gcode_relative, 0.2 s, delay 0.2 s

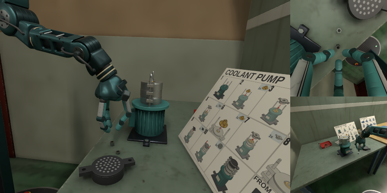R 475 -95 69, 0 0 -100, -100 -9 0, 21, tips 0 -19 152, 16 9 152, -16 9 152. Base. Camera 580 -582 287, -1 97 -23, 100 2 5

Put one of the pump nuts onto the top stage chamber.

G91 G1 X0.0 Y0.0 Z0.0 A0.0 B0.0 C0.0 S22.5
